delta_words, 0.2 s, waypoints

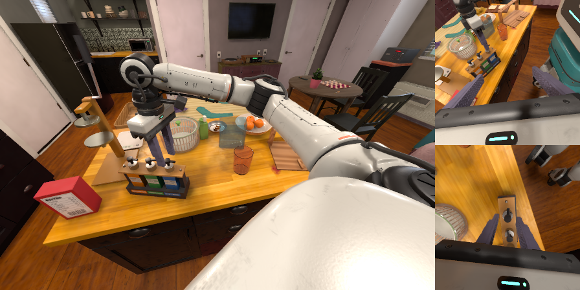R -169 337 340, 0 100 0, -32 0 -95, 45. L -301 192 43, 54 66 52, 68 3 -74, 128. Base. Head -42 40. Camera 532, 0 64 77, 100 0 0

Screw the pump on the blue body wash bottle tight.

R down 22 ccw 11 L right 0 E500500
